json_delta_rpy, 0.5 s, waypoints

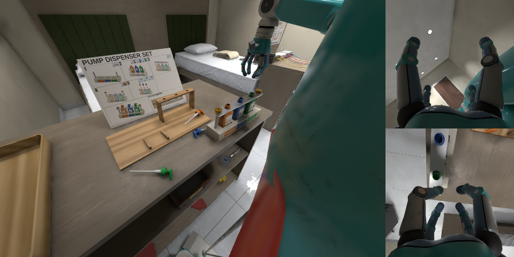R 285 -677 988, 1 7 -100, 66 -75 -4, 38, tips 0 -25 123, 26 0 123, 0 26 123, -25 0 123. L 228 105 1460, -71 -41 57, -59 79 -17, 126, tips 0 73 123, 73 0 123, 0 -73 123, -73 0 123. Base. Head -52 41. Camera 128 -66 1177, 47 -59 -66, -78 -62 0

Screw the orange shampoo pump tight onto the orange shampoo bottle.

{"right": {"position": {"x": 74.6, "y": 14.2, "z": 1.2}, "rotation": {"roll": -1.6, "pitch": -7.6, "yaw": 59.4}, "thumb": {"thumb_x": 0.0, "thumb_y": -0.2, "thumb_z": 0.1}, "index": {"index_x": -0.3, "index_y": 0.0, "index_z": -0.5}, "middle": {"middle_x": 0.0, "middle_y": 0.1, "middle_z": -0.1}, "ring": {"ring_x": -0.1, "ring_y": 0.0, "ring_z": 0.0}}, "left": {"position": {"x": 0.1, "y": 0.0, "z": 0.0}}, "base": {"forward": 0.0, "left": -0.1, "turn_left": 0.0}, "head": {"pan": 0.1, "tilt": 0.0}}
